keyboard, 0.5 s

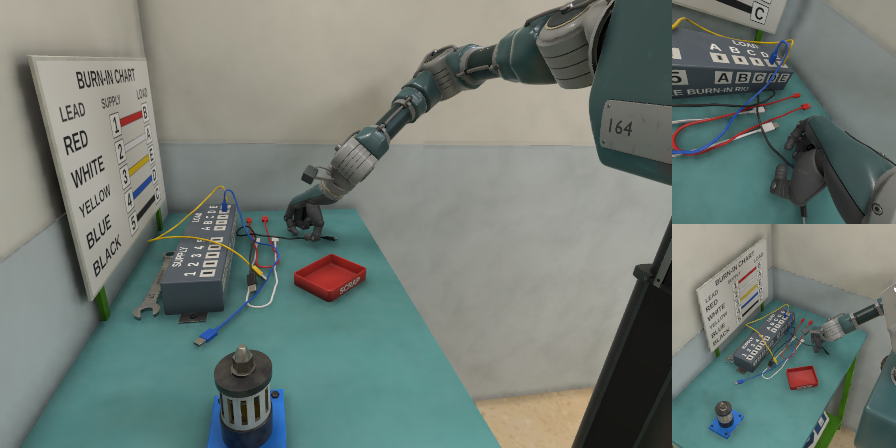R -63 368 781, -10 99 -11, -74 0 68, 13, tips 18 27 106, 17 67 108, 6 43 74, -10 40 66, -21 39 59. Base. Camera 1194, 2 39 92, 100 -4 0

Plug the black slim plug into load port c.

> r45 k1 q3 l1
